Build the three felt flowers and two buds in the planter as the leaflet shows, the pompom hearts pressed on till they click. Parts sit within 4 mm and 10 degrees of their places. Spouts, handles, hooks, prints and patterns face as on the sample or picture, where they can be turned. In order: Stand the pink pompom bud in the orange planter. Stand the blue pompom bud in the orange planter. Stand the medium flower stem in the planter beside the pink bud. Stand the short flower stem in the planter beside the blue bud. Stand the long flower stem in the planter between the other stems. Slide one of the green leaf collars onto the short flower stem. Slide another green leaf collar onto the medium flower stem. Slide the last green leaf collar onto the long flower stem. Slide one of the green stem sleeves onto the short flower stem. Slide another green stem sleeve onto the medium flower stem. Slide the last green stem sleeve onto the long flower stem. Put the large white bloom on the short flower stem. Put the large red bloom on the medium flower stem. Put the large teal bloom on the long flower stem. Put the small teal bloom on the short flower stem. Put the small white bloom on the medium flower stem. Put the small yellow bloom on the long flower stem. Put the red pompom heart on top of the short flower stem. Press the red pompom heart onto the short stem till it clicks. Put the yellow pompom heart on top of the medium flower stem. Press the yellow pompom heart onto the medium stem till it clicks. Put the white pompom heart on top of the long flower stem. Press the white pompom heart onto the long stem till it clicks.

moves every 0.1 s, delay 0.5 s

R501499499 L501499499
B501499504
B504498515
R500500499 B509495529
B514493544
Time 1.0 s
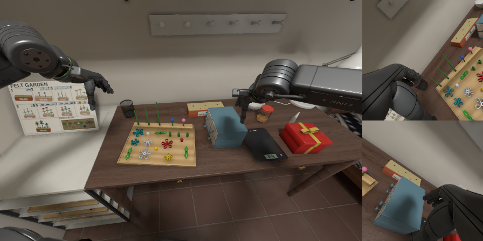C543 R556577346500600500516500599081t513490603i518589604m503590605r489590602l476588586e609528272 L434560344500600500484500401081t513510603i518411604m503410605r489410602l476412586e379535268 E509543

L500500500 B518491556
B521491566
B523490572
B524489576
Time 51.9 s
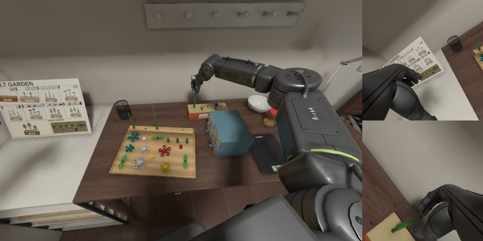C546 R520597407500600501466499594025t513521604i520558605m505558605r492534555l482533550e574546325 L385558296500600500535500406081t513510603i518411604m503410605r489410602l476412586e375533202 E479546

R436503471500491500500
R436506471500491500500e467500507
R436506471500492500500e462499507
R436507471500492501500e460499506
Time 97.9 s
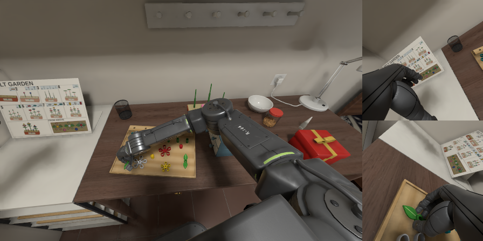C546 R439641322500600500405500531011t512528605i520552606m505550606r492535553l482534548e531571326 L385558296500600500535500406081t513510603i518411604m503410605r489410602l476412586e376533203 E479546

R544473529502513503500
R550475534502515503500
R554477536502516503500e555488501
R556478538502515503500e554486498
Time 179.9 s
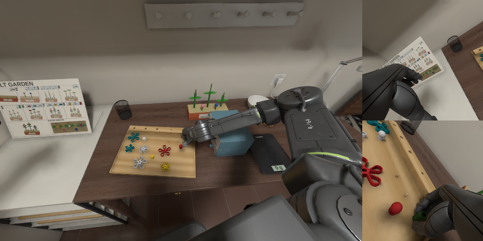C546 R508640351501600500455500589012t513527604i520551605m505552605r492534556l482533550e584558321 L385558296500600500535500406081t513510603i518411604m503410605r489410602l476412586e375533203 E479546

Rt501505498
Rt501504499i499497499m500497499r500500497l500500498
Rl500500498
Rm500498500r500500498
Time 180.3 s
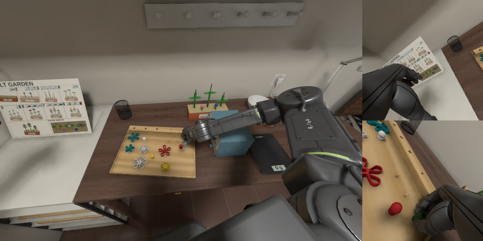C546 R508640351501600500455500589008t513529605i520549606m506551605r492534556l482533550e584557321 L385558296500600500535500406081t513510603i518411604m503410605r489410602l476412586e375533203 E479546

Rr500500498l500501498
hold
hold
R501493499t501505498r500501499
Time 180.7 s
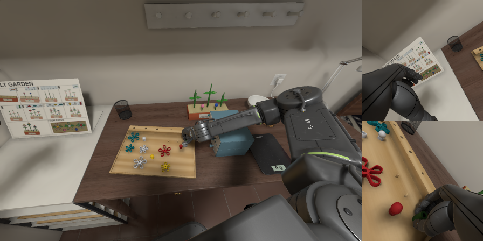C546 R508640351501600500455500589007t513529604i520549605m506550605r492534552l482533547e583558321 L385558296500600500535500406081t513510603i518411604m503410605r489410602l476412586e375533203 E479546

R501487499
R501480500501500501500r500501499
R502476502501501501500l500500499
R507469509502502501500t500505499m499497499
R513462519503503501500r500500499
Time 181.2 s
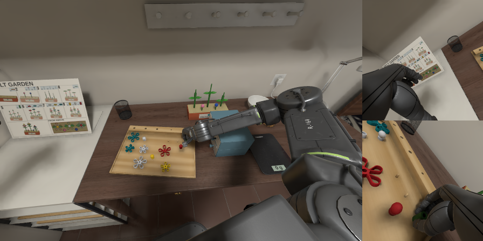C546 R508640351501600500455500589007t513530604i520549605m506550605r492534551l482534546e584557321 L385558296500600500535500406081t513510603i518411604m503410605r489410602l476412586e375533203 E479546

R520456530505506502500t500506499
R525453538508508503500e521482486
R528453542509510503500i500496499e520482486
R530454545509509503500t501507498
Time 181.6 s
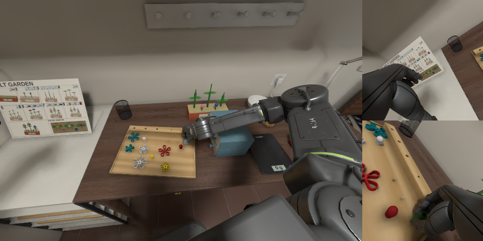C546 R508634351500600501456499590007t513530604i520549605m506550605r492535550l482534545e586554320 L385558296500600500535500406081t513510603i518411604m503410605r489410602l476412586e375533203 E479546

R530456546508509503500r500501499
R530456547508509503500i499495499m500496499
R530456547508509503500
R530456547509509502500
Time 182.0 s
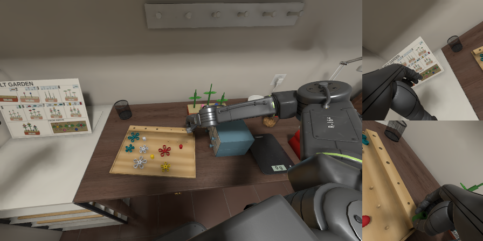C546 R514620361498600507462493592007t512530604i520549605m505549605r492535549l482534545e593549316 L385558296500600500535500406081t513510603i518411604m503410605r489410602l476412586e375533203 E479546

R531457547509508502500
R531457547509508501500e499489499
R530459547509509501500
R529462545510510501500
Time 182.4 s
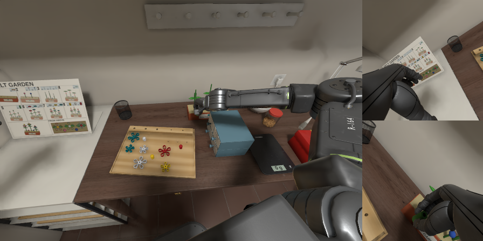C546 R522609376495599516472483595006t512530604i520548606m505549605r492536548l482534545e596549311 L384562295500600500535500406081t513510603i518411604m503410605r489410602l476412586e374537202 E479546

R525468540509509501500
R522476534507507501500
R516488524505504501500
R511497516
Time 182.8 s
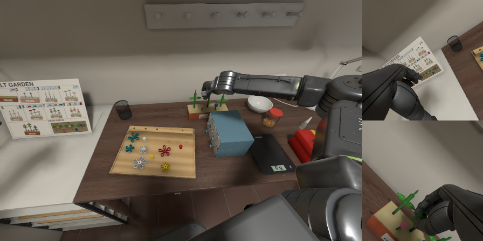C546 R533594393495596526482473595006t512530604i520548606m505549606r492536548l482534545e596546310 L384562295500600500535500406081t513510603i518411604m503410605r489410602l476412586e374537202 E479546

R506501508502501500500
hold
hold
hold
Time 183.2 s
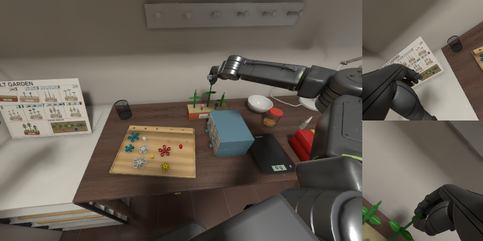C546 R541582406497594534490466594006t512530604i520548606m505549606r492536548l482534545e595541313 L385558296500600500535500406081t513510603i518411604m503410605r489410602l476412586e375533203 E479546

R497504498
R495508498501500500500
R495510498
R497509499
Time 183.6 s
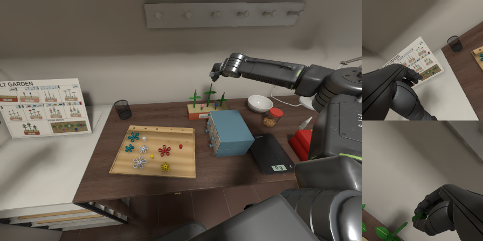C546 R543582409497593536491464593006t512530604i520548606m505549606r492536548l482534545e595541313 L385558296500600500535500406081t513510603i518411604m503410605r489410602l476412586e375533203 E479546

R499507499
R500505499
R500504498
R500503498
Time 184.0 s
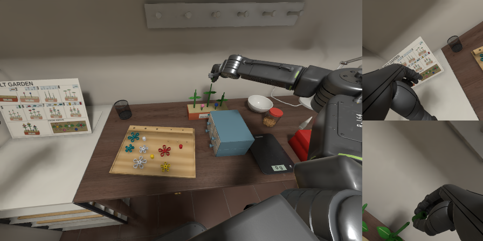C546 R542585409497593536491464593006t512530604i520548606m505549606r492536548l482534545e594542313 L385558296500600500535500406081t513510603i518411604m503410605r489410602l476412586e375533203 E479546

R500502498
R501501497
R501501498
R501502498
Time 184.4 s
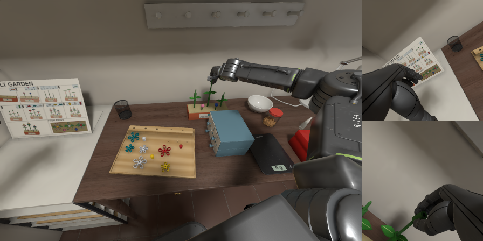C546 R542586408497593536491463593006t512530604i520548606m505549606r492536548l482534545e594543314 L385558296500600500535500406081t513510603i518411604m503410605r489410602l476412586e375533203 E479546

R500502500499500500500
R500502501497500500500
R500501503492500500500
R500500504488500500500e485490510
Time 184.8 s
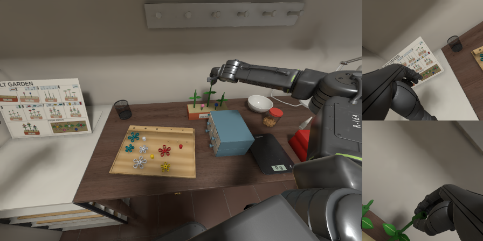C546 R542587408497593536491463593006t512530604i520548606m505549606r492536548l482534545e594543314 L385558296500600500535500406081t513510603i518411604m503410605r489410602l476412586e375533203 E479546

R500499503489500500500e486490509
hold
hold
hold
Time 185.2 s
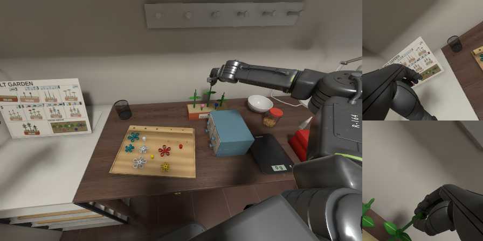C546 R542588409497594533491466594006t512530604i520548606m505549606r492536548l482534545e593543314 L385558296500600500535500406081t513510603i518411604m503410605r489410602l476412586e375533203 E479546

hold
hold
R500500501493500499500
R500501502487501498500
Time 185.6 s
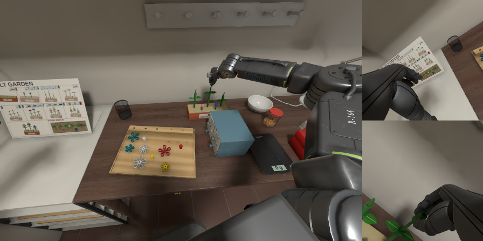C546 R542588409497597524491476597006t512530604i520548606m505549606r492536548l482534545e591540316 L385558296500600500535500406081t513510603i518411604m503410605r489410602l476412586e375533202 E479546

R500501504482501498500
R500503503481500498500i498495498m500496498l500501499
R499507502486500499500
R500511500492499499500
R500515499
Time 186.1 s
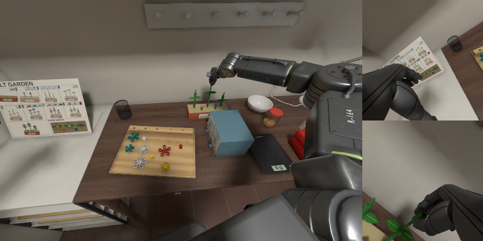C546 R542589410498598519491481598006t512530604i520548606m505549606r492536548l482534545e589540317 L385558296500600500535500407081t513510603i518411604m503410605r489410602l476412586e375533203 E479546

R500517498
R500517499500500500500
R500516499
R501514499
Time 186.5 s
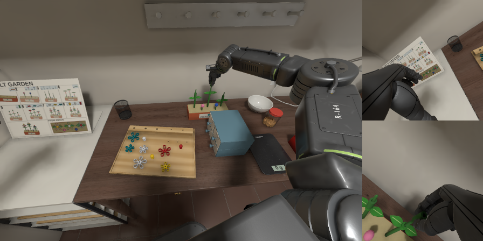C546 R542591410500600502491498600006t512530604i519548606m505548605r492536548l481535544e582539321 L385558296500600500535500407081t513510603i518411604m503410605r489410602l476412586e375533202 E479546

R501510499e497501502
R501506499
hold
hold
